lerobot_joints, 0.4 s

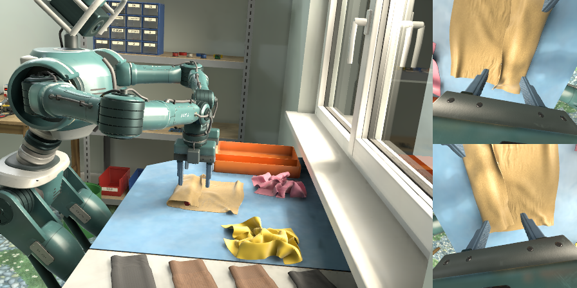R joints 92 40 -99 110 91 -75 -20, 420 -113 805, 1 13 -99, 100 0 1, 66. L joints 92 24 -98 103 91 -76 -11, 419 24 805, 0 -12 -99, -100 0 -1, 68. Torso joints 268. Base. Camera 541 -1229 1242, -6 96 -28, 100 7 6
{"right_j1.pos": 92.5, "right_j2.pos": 40.0, "right_j3.pos": -98.9, "right_j4.pos": 110.5, "right_j5.pos": 91.5, "right_j6.pos": -75.5, "right_j7.pos": -20.0, "right_grip.pos": 60, "left_j1.pos": 91.9, "left_j2.pos": 24.2, "left_j3.pos": -98.0, "left_j4.pos": 103.3, "left_j5.pos": 91.1, "left_j6.pos": -75.6, "left_j7.pos": -11.5, "left_grip.pos": 61, "t1.pos": 268.3, "forward.pos": 0.0, "left.pos": 0.0, "turn_left.pos": 0.0}

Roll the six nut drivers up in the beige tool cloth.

{"right_j1.pos": 93.5, "right_j2.pos": 37.7, "right_j3.pos": -100.3, "right_j4.pos": 102.8, "right_j5.pos": 93.0, "right_j6.pos": -76.6, "right_j7.pos": -25.1, "right_grip.pos": 49, "left_j1.pos": 93.0, "left_j2.pos": 22.1, "left_j3.pos": -99.5, "left_j4.pos": 95.0, "left_j5.pos": 93.3, "left_j6.pos": -76.5, "left_j7.pos": -18.2, "left_grip.pos": 51, "t1.pos": 266.8, "forward.pos": -0.2, "left.pos": 0.1, "turn_left.pos": 0.0}
